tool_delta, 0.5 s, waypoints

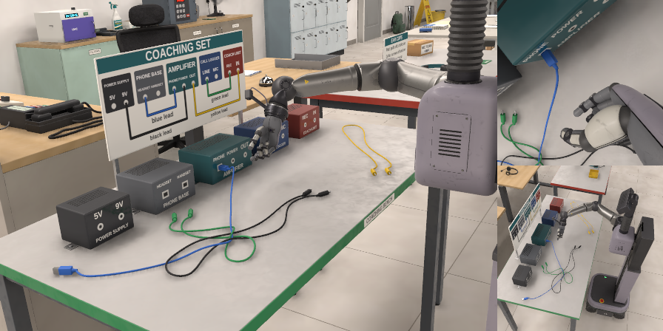R -15 446 1352, -52 28 -80, 8 96 28, 12, tips 13 22 104, 13 57 105, 5 36 63, -8 34 55. Base. Camera 546, -2 34 94, 100 6 0

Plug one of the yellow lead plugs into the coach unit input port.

R466483531467441460499t500500500i500499501m500501499r500500500 B500500500
